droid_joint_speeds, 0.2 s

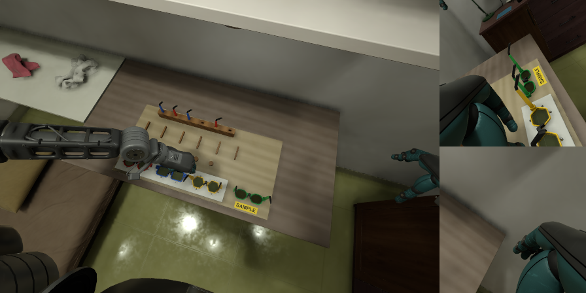R joints 72 98 -77 128 -113 54 -142, 449 -409 341, 0 0 -100, 100 0 0, 96, tips 15 -12 123, 21 106 124, 4 106 125, -13 107 122. L joints 88 73 -123 131 83 -30 -29, 325 180 176, 0 0 -100, -19 98 0, 8, tips 15 -31 124, 15 -63 125, 6 -43 74, -10 -40 66. Torso joints 463. Base. Head 17 69. Camera 213 17 821, 35 11 -93, 30 -96 0

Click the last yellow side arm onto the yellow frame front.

[0.00, 0.00, 0.00, 0.00, 0.00, 0.00, 0.00, 0.00, 0.000, 0.000, 0.000, 0.000, 0.000, 0.000, 0.000, 0.000, 0.000, 0.000, 0.000, 0.000, -0.04, 0.07, -0.03, 0.10, -0.17, 0.01, 0.10, 0.99, 0.000, -0.025, 0.000, 0.006, 0.019, 0.000, 0.000, 0.000, 0.000, 0.000, 0.000, 0.000, 0.000, 0.000, 0.000, 0.00, 0.00, 0.00]
